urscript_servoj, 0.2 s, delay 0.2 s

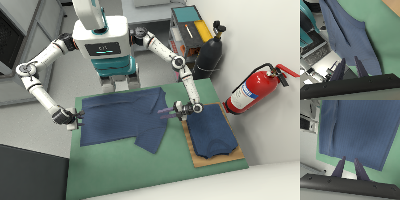R joints 101 30 -117 75 -66 85 -59, 490 -221 887, -26 -3 -97, 96 13 -26, 36. L joints 76 48 -104 36 -21 97 120, 498 328 888, -12 -86 -50, 55 36 -75, 37. Torso joints 359. Base. Camera 872 233 1823, -47 3 -88, 10 100 -2
servoj([1.7569, 0.5231, -2.0474, 1.3004, -1.1604, 1.4790, -1.0375]) # right
rq_move(182) # right
servoj([1.3282, 0.8458, -1.8238, 0.6239, -0.3680, 1.6912, 2.0916]) # left
rq_move(182) # left
set_torso([0.359])
set_base([0.000, 0.000, 0.0000])

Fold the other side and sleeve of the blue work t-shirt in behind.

servoj([1.7413, 0.4953, -2.0378, 1.2175, -1.1782, 1.4662, -1.0733]) # right
servoj([1.3771, 0.7918, -1.8224, 0.6082, -0.4199, 1.5639, 2.1226]) # left
set_base([0.000, 0.000, -0.0001])
